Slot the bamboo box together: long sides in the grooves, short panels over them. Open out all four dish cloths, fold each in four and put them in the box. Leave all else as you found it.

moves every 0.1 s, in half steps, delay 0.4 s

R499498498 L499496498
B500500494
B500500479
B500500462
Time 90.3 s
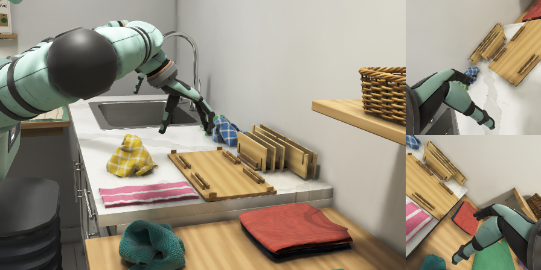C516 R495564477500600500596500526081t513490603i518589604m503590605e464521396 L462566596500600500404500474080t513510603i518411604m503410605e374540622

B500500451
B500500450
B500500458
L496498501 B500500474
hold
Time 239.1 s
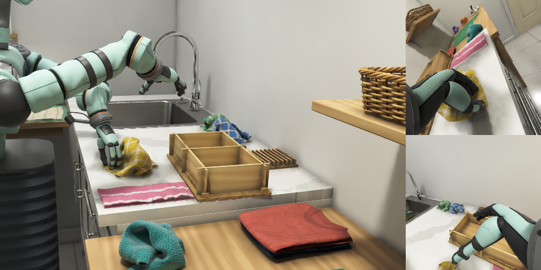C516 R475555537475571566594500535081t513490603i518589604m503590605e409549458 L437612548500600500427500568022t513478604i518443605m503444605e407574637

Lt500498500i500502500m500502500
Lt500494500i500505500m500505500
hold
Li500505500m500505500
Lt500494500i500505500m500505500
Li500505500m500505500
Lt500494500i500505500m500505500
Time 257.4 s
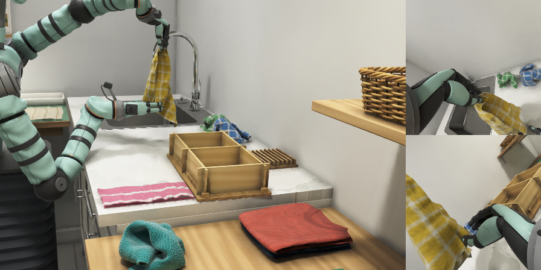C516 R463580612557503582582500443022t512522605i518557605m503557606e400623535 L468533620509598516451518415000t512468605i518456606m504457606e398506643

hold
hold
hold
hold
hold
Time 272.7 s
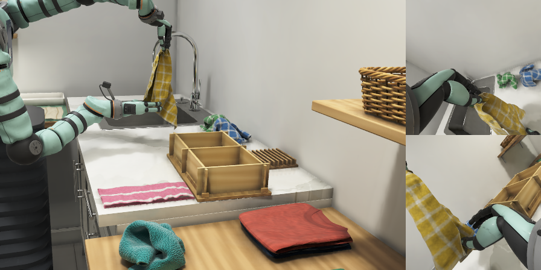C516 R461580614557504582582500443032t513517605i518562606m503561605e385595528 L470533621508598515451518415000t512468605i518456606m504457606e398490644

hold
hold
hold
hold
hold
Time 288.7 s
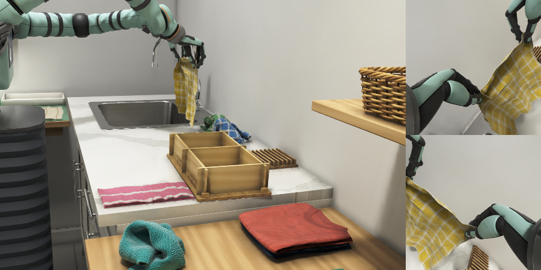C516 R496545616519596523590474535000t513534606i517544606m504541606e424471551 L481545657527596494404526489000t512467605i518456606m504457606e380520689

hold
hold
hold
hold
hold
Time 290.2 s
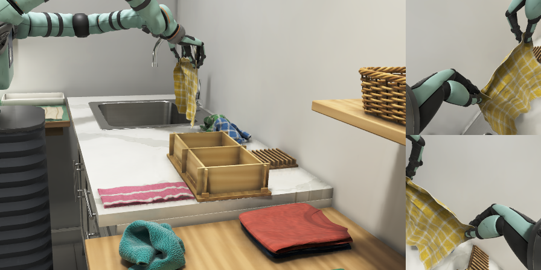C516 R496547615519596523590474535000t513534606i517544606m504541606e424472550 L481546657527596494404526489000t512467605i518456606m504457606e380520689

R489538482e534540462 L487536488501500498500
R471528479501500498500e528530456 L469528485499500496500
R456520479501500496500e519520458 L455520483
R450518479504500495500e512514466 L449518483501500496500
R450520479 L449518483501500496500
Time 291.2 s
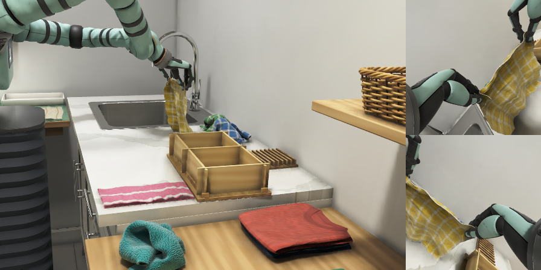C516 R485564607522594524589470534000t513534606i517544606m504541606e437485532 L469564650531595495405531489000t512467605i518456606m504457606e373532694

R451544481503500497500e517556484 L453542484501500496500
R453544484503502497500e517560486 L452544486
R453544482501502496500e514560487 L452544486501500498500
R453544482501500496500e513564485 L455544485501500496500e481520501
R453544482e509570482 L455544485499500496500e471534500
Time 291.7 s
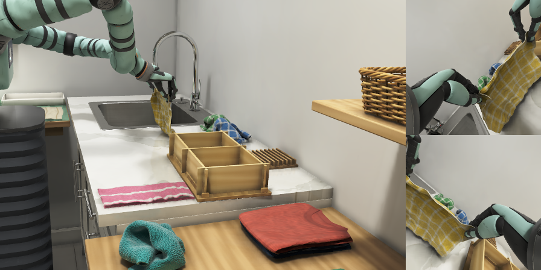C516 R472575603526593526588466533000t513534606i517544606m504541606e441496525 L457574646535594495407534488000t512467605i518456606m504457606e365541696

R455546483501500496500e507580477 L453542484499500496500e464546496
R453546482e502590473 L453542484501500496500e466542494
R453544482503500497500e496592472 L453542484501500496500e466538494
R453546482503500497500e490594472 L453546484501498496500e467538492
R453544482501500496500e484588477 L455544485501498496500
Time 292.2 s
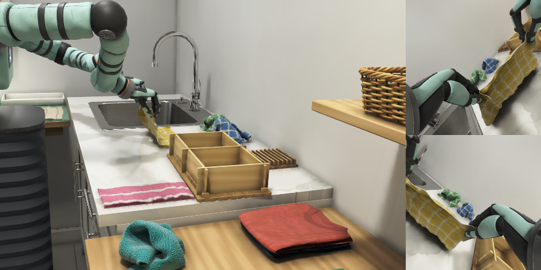C516 R460588599529592527587463532000t513534606i517544606m504541606e444515520 L444587642538592495408537488000t512467605i518456606m504457606e356551697

R455544483501500496500e479584479 L455542485501500496500
R455544485501500496500e477578481 L456542485
R457542483e472572481 L460538486501500498500
R467534486501500498500e474560482 L466532488501500498500
R474528490 L474526490
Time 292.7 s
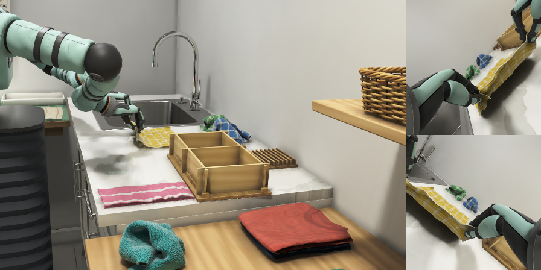C516 R448600595532590528586459531000t513534606i517544606m504541606e441539513 L432600638542591496410541488000t512467605i518456606m504457606e346561695

R481522492 L483520495
R487514494 L488512497
R493506496
L496500499
hold
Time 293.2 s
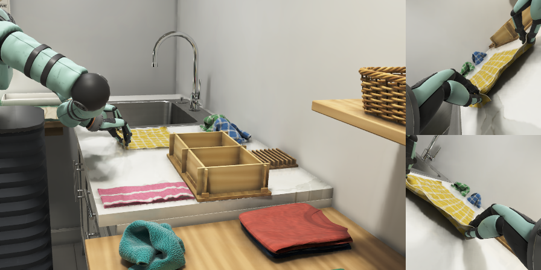C516 R440609592534590529585458531000t513534606i517544606m504541606e435553510 L424609635543590496410542488000t512467605i518456606m504457606e339567693

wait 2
Rm500496498 Lt501487496
Rt500508497i500496498m500501499 Lt501493497i500504498m500499499
Rt500496499i501508501m499510500 Lt501503499i500494500m500491500
Rt500488499i500513500m500512500 Lt500511500i500487500m500488500
Rt500486499i500515500m500513500 Lt501513500i500486500m500488500
R498496499i500509499m500509500 Lt500510500i500491499
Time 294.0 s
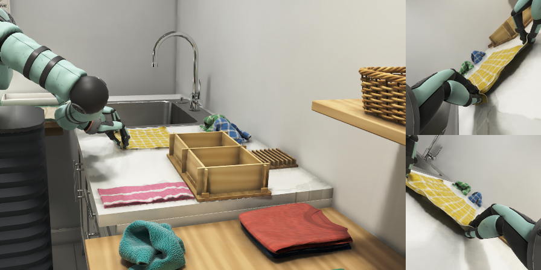C516 R439610592534590529585458531000t513534606i518544606m504542606e435554510 L423610635543590496410542488000t512467605i518455606m504456606e338568693

Rt500495500i500503499
Rt500497500
Lt500501500
L498496499
R498496499 L498494499i500501500
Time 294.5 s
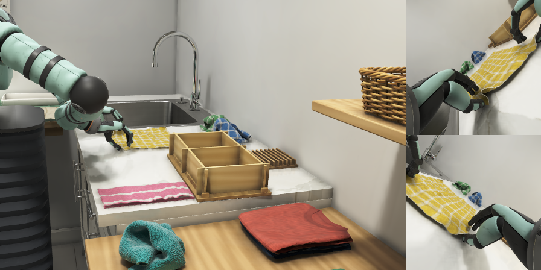C516 R439610592534590528585458531023t513522604i518558605m504557605e435554510 L423610635543590496410542488023t513478604i518442605m504443605e338568693

R494494498t500498500 L498492499
R489494495 L499490498
R483492493t500500501 L497486497
R479490492t500501500 L495482496
R480488490498500501500t500501500 L496478499499500502500
R484482491494500505500 L498476501500498506500
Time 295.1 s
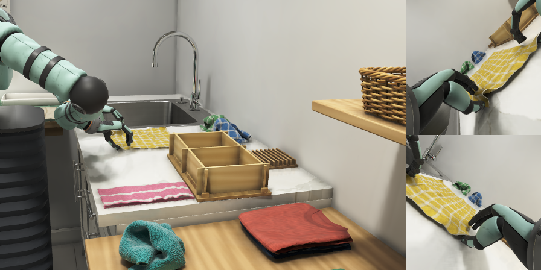C516 R438610592534590528585458531025t513520604i518558605m503558605e434554509 L423609635543590496410542488024t513479604i518443605m504442605e339567693

R495474496490500512500e514472502 L500472506500496515500
R504464499484498518500 L504468507501494525500
R508458500479498521500 L507466511500494527500
R510458501479498521500 L505468510500494527500
R508466500484498518500 L502472507501494523500
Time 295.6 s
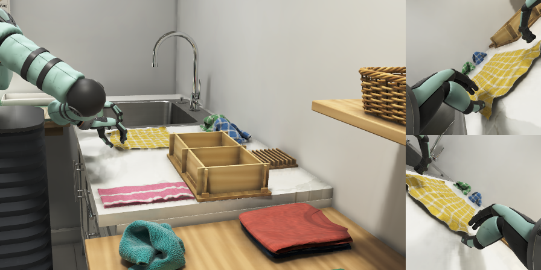C516 R434606590529592525587464532024t513521604i518558605m503558605e435553508 L422603636537593497408537487024t513479604i518443605m504442605e340565695

R504474499488498511500 L501478502501496517500
R500484500494498505500 L499486502
hold
R498496499500500500500 L498498499500500500500
hold
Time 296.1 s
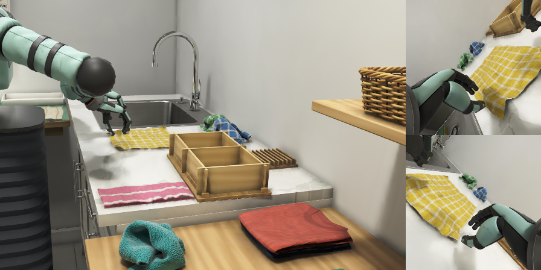C516 R436597589512599510591485538024t513521604i518558605m503558605e440541510 L423596638516599499403515482024t513479604i518443605m504442605e350559695

hold
hold
R500498500
hold
hold
hold
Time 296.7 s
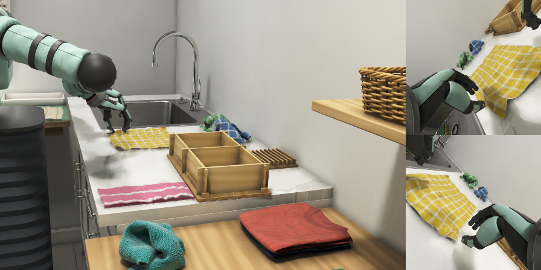C516 R436596590512599509591486539024t513521604i518558605m503558605e440540510 L423596639515599499403514482024t513479604i518443605m504442605e350559695

R501502504497496503500t500501500m500499500 L498504499499496504500t500499500i500499500e509498498
R504510507494490505500t500505499i500497499m500498499e507484506 L497510497500492508500t500495499i500502500m500502500
R510518509491484508500t500502500i500499500m500498500 L495516496501488511500t500498500i500501500
R511522512491480510500t500502500m500499500 L495520496500484513500t500498500i499500500m500501500
R511522514491478510500t500505499i500498500m500498500 L495524496500482515500t500495499i500502499m500502499
R509522511493482508500t500499500i500501500m500499500 L495524496499484512500t500501500i500499500m500501500
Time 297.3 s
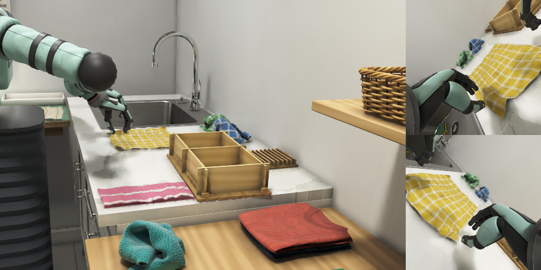C516 R437598591509599507590488542022t513522604i518557605m503557605e440539511 L423598638512599499403511479023t513478604i518443605m504443605e351559695

R505524506496488505500t500503500i500498500m500498500 L495524496500490508500t500497499i500502500m500502500
R499526502497494503500t500498500i500500501m500501500 L496526499t501494498i500504499m500502499
R498524499t500502500i500499500m500499500 L498526499t501493498i500505499m500502499
R498522499t500498500m500501500 L498522499t500503501i500498501m500499500
R498518499 L498518499t499506502i500497501
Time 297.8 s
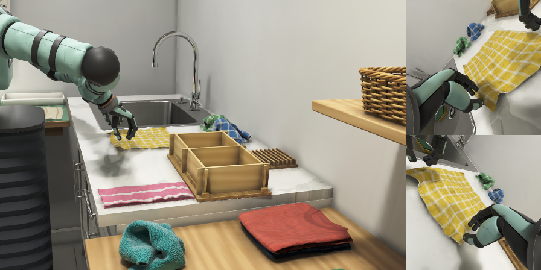C516 R440605594501600501582499557018t513525604i518556605m504555605e441537512 L422605638500600500406500465018t513475604i518444605m504445605e354564690

R498514499 L498512499i500498501
R498508499 L499508498m500499501
R498504499 L498504499
Ri500501500 L498502499
Rt500504500i500498500m500499500 Lt500502500
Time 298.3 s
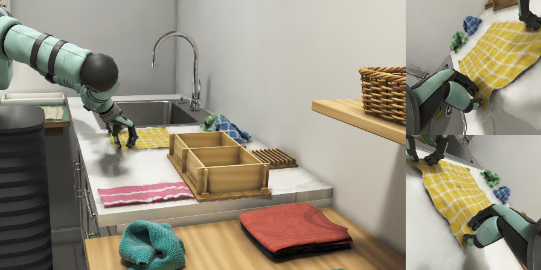C516 R440612594500600500581500558019t513524604i518555605m503555605e440541513 L422611638500600500406500465017t513475604i518445605m504445605e353567689

Rt501508498i500495499m500498499
hold
Rm500498500 Lt501502501
Rt500502500 Lm499499500
Rt500500501i500501500
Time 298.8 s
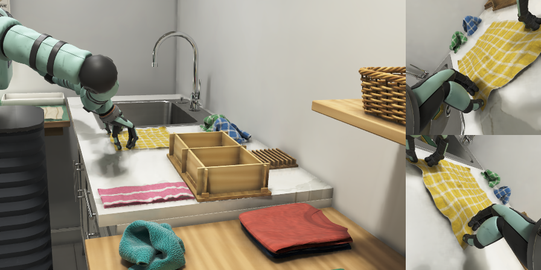C516 R439612594500600500581500558014t513527603i518553605m504554604e440542513 L422612638500600500406500465018t512476604i518445605m504445605e353567688

Rt500499501 Li500499501
Rt500498501i500501501 Lm500499501
Lt500500501i500502500m500501500
Rt500503500i500498500m500498500 Lt500496500i500506500m500505500
Rt500505499i500497499m500497500 Lt500495500
Ri500497499 Lt500494500i500506500m501505500
Rt500504499i500497500m500497500 Lt500495500i500507500m501505500
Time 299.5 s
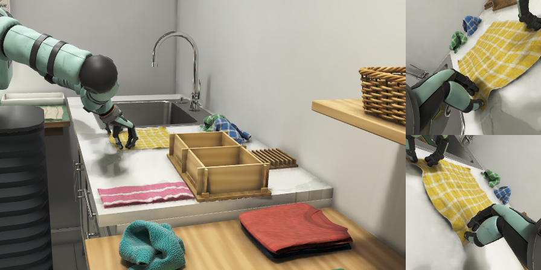C516 R440612594500600500581500558010t513530603i518551604m503553604e440542513 L422611638500600500406500465018t513476605i518446606m503445605e353567688

Ri500497500 Lt500494500i500507500m500505500
Rt501504499 Lt500493499i500508498m500505500
R499502498i500497499m500498500 Lt500493499i500508497m500505500
Lt500498499m500505500
Rt501503499 Lm500504500
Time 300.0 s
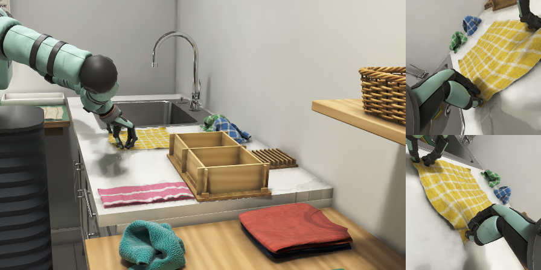C516 R440612594500600500581500558003t512533603i518548604m504550604e440542513 L422611638500600500406500465005t512471605i518454607m504453605e353567688

Lt501492498i500502499m500502499
Ri499497499 Lt501487496i499504498m500501498
Lt502486496i499505498m500502498
hold
Lm500501500
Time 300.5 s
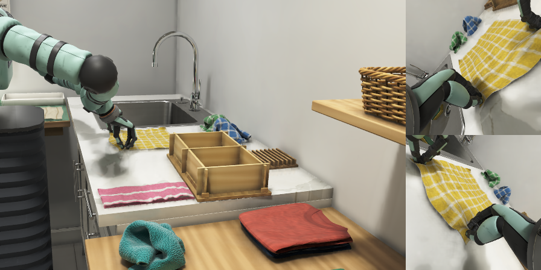C516 R439612594500600500581500558001t512535602i518547604m504548604e440542513 L422612638500600500406500465000t511468605i517463604m503458604e353567688

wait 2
R499498498 L499498502
R499496498 L499496502
R501490498 L502490501
R501482498m500499499 L502482501
R502476499500504500500 L501476502e508484509
R504474501500508500500 L504474507500502500500
R508470502501510498500e506480508 L509470511500504500500
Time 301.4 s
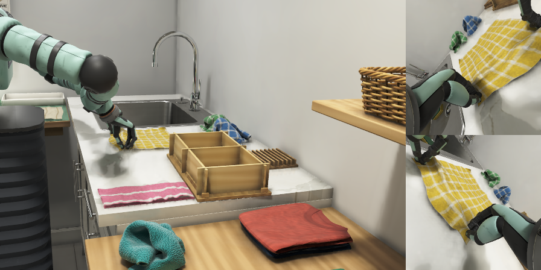C516 R440612594500600500581500558001t512535602i517547604m504548605e440541512 L422611638500600500406500465000t511466604i518462604m503458604e353567689

R510468503500510500500 L512468510500504500500i499503499
R508472502500510500500 L508474509
R504480501500508500500 L507480506500502500500
R502488501 L501488502t502496499i500501500m500499500
L498494499
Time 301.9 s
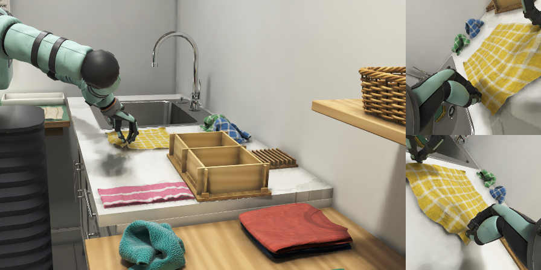C516 R442605594500600500585500553001t512535602i517547604m503548604e441536513 L424605640500600500406500467000t511466604i518462604m503458604e355562691

hold
Li501501500
L499498498500502500500t502496499
L497500495500506500500t502500499i501497500m500497500
L496500493500512500500t501508500i501491501m500491501
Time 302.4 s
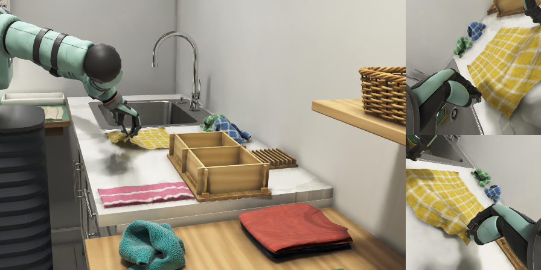C516 R443602594500600500587500549001t512535602i517547604m503548604e442535514 L425602641500600500405500468000t511466604i517460605m503457605e355560692

L493502488500520500500t501513500i500488500m500487501
L492504485501526498500t500512500i500486500
L491504483500528500500i499490500m500494500
L491502481500528500500t500503500i499495500
L493504481500528500500
L492504483500528500500
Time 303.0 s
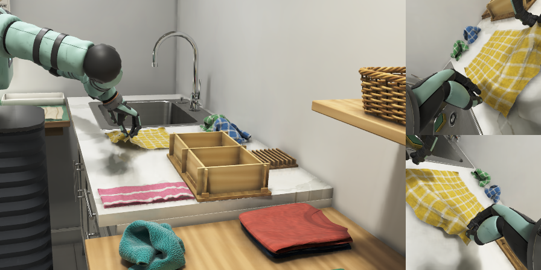C516 R443602594500600500587500549001t512535602i517547604m503548604e442535514 L425603639500600500402500480013t512474604i519450605m503447605e354559693

L492504483498526499500
L492506483500524500500
L495510490500516500500
L497514495500508500500
L497518497500504500500
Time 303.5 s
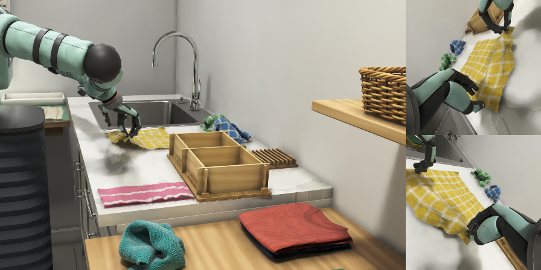C516 R443602594500600500587500549001t512535602i517547604m503548604e442535514 L423604635500600500400500507023t512479604i518443605m503443605e353557695

L499520498
L498516499
L498512499
L499508498
L499504498
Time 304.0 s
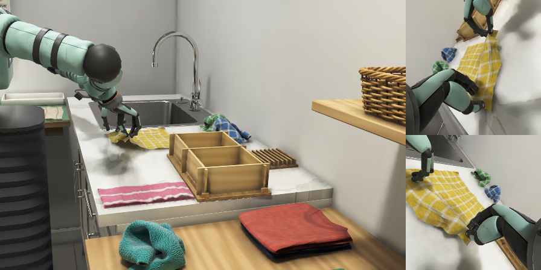C516 R443602594500600500587500549001t512535602i517547604m503548604e442535514 L422609633500600500402500518023t512479604i518443605m503443605e352559695

hold
L498502499t501499500
Lm500499500
hold
Lt501497500i500503500m500503500
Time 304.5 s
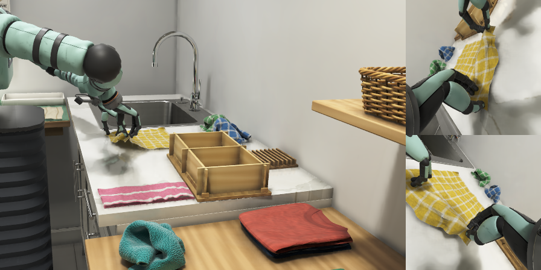C516 R443602594500600500587500549001t512535602i517547604m503548604e442535514 L422612633500600500402500518023t512479604i518443605m503443605e352560694

Lt501495500i500505500m500505500
hold
Lt500496500i500505500m500505500
Lt500496500i500505500m500505500
Lt500496500i500505500m500505500
Lt500496500i500505500m500505500
Lt500496500i500506500m500505500
Lt500495500i500506500m500505500
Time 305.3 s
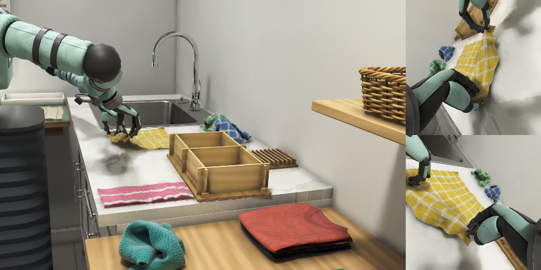C516 R443602594500600500587500549001t512535602i517547604m503548604e442535514 L422612633500600500402500518013t512474604i518449605m503449605e352560694

Lt500494500i500507499m500506500
Lt500494500i500507498m500506500
Lt500494499m500506499
Lt500493499m501502499
Lt500493499
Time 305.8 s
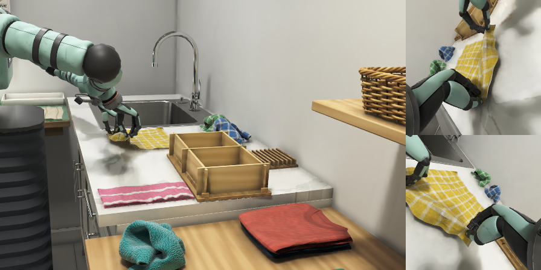C516 R443602594500600500587500549001t513534602i517547604m503548604e442535514 L422611632500600500402500518001t512470605i518455606m503456606e352560694

Lt500496499i499501500m501503499
Lt501492497i499504498m500505498
Lt501488496i499508497m500507498
hold
Lt502488496m501505498
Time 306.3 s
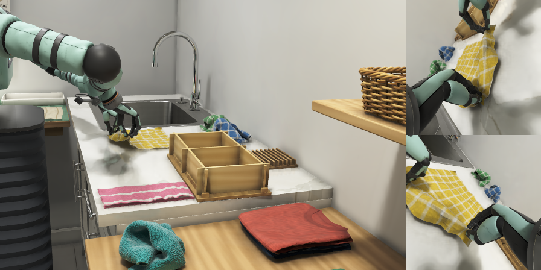C516 R443602594500600500587500549001t513534602i517547604m503548604e442535514 L422611632500600500402500518000t513466605i518459605m504459606e352560694

hold
Lt502489496i498507497
hold
Li498506497m500502498
L498498499t502498499i500499500m499495500
L498494499t501513501i501485502m499481502
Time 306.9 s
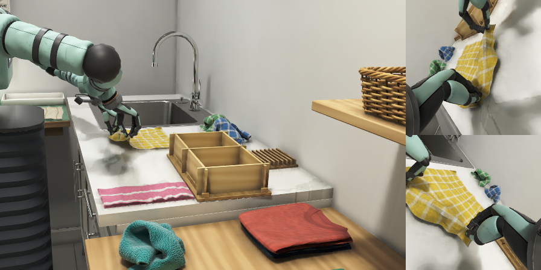C516 R443602594500600500587500549001t513534602i517547604m503548604e442535514 L422612633500600500402500518000t512464604i518460605m504463605e352560694

L498488499t501522500i501478501m500473501
L498484499t501522500i500480500m500479500
L501482498i499485499m500486499
L503482497i499493499m500494499
L505482497t500503500
L507484498
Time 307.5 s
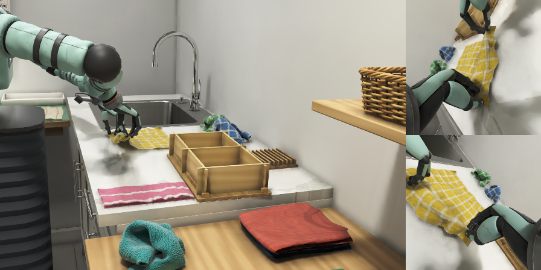C516 R443602594500600500587500549001t513534602i517547604m503548604e442535514 L422610633500600500402500518028t513481605i518441606m503439606e352559694

L505486497
L502490499
hold
L498496499
hold
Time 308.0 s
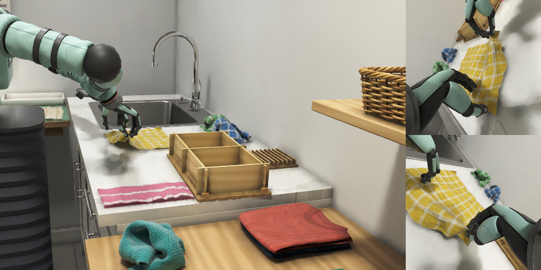C516 R443602594500600500587500549001t513534602i517547604m503548604e442535514 L424606632500600500402500518042t513488605i517434605m503433605e354557695

hold
L499502498500502500500
L497508495500506500500
L496514493500510500500
L495518494500510500500
L497516497500508500500e500500500
L497514497e502500501
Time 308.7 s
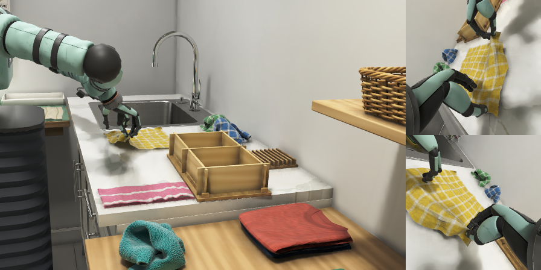C516 R443602594500600500587500549001t513534602i517547604m503548604e442535514 L424606632500600500402500519042t513488605i517434605m503433605e354557695

L499508498
L499504498
hold
L498500499
hold
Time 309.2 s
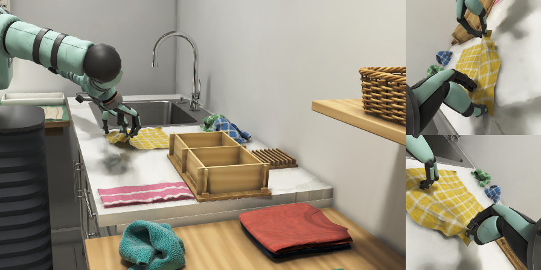C516 R443602594500600500587500549001t513534602i517547604m503548604e442535514 L423611631500600500403500526042t513488605i517434605m503433605e354558694

hold
Lt500494500i500505500m500505500
hold
Lt500494500i500505500m500505500
Lt500495500i500505500m500505500
Lt500495500i500505500m500505500
Lt500495500i500505500m500505500
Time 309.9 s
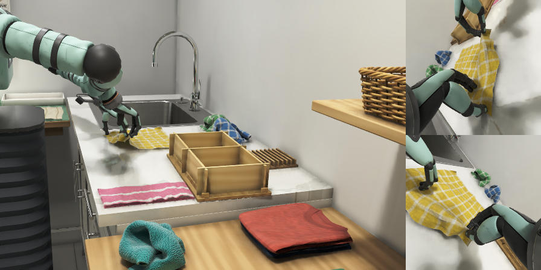C516 R443602594500600500587500549001t513534602i517547604m503548604e442535514 L423612631500600500403500526036t512485605i517437605m503437605e354558694

Lt500495500i500505500m500505500
Lt500494500i500505500m500505500
Lt500494500i500506500m500505500
Lt501494500i500506500m500505500
Lt501494500i500506500m500505500
